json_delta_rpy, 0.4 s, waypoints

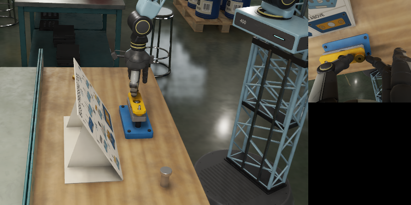R 681 -104 133, 0 0 -100, -63 -77 0, 34, tips 0 -30 176, 30 105 173, 0 28 178, -30 95 176. Camera 1528 1166 928, -52 -70 -49, -83 56 9

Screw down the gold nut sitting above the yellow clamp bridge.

{"arm": {"position": {"x": -0.2, "y": 0.8, "z": -0.2}, "rotation": {"roll": -0.1, "pitch": -0.3, "yaw": 45.7}, "grip": 0.24, "thumb": {"thumb_x": 0.0, "thumb_y": -1.3, "thumb_z": 0.1}, "index": {"index_x": 0.0, "index_y": 12.5, "index_z": -9.0}, "middle": {"middle_x": 0.0, "middle_y": 1.0, "middle_z": 0.1}, "ring": {"ring_x": 0.0, "ring_y": 25.3, "ring_z": -15.3}}}
